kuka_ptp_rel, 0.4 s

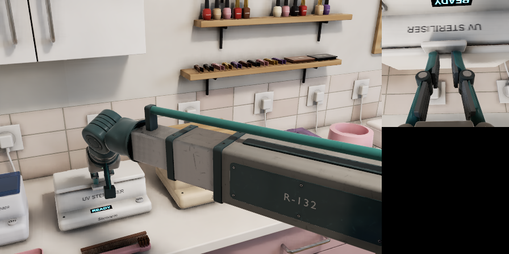R joints -32 88 79 72 -23 -57 40, 705 327 119, 62 0 -79, 0 100 0, 16. Torso joints 628. Camera -158 433 586, 86 -35 -37, -38 -92 0

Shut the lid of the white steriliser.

PTP_REL {A1 -0.01, A2 -0.28, A3 0.0, A4 0.0, A5 -0.08, A6 0.25, A7 0.14}
